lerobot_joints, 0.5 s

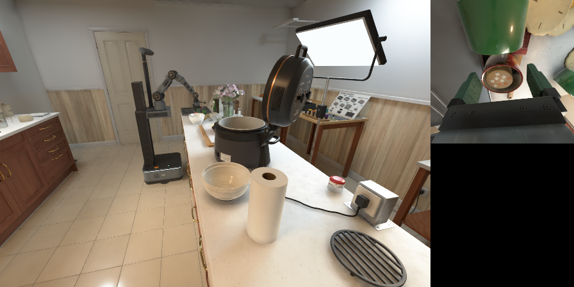R joints 23 35 103 -15 37 -17, 492 -212 49, 4 -19 -98, 11 -97 19, 86. Torso joints 568. Base. Camera 204 -2320 545, 21 89 -40, 97 -24 -1
{"j1.pos": 22.6, "j2.pos": 34.7, "j3.pos": 103.3, "j4.pos": -15.4, "j5.pos": 36.7, "j6.pos": -17.4, "grip.pos": 91, "t1.pos": 568.4, "forward.pos": 0.0, "left.pos": 0.0, "turn_left.pos": 0.0}

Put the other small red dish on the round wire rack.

{"j1.pos": 22.6, "j2.pos": 34.7, "j3.pos": 103.3, "j4.pos": -15.4, "j5.pos": 36.7, "j6.pos": -17.4, "grip.pos": 70, "t1.pos": 568.4, "forward.pos": 0.0, "left.pos": 0.0, "turn_left.pos": 0.0}
